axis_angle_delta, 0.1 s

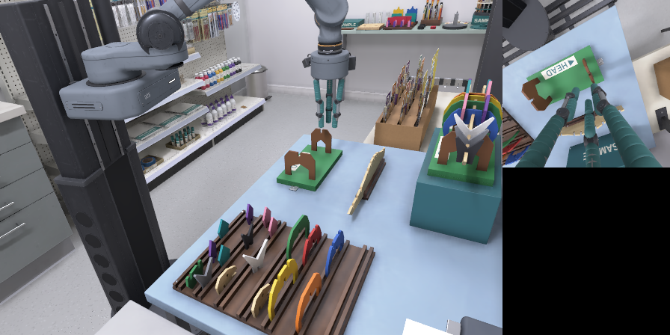R 589 208 933, -1 1 -100, -6 100 1, 28. Base. Camera 696 -759 1342, -31 81 -49, 95 30 -9

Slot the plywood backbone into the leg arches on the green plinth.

position: 1.4 -1.1 -0.1; rotation: 0.00 0.00 1.00 7.5
base: 0.0 0.0 0.0
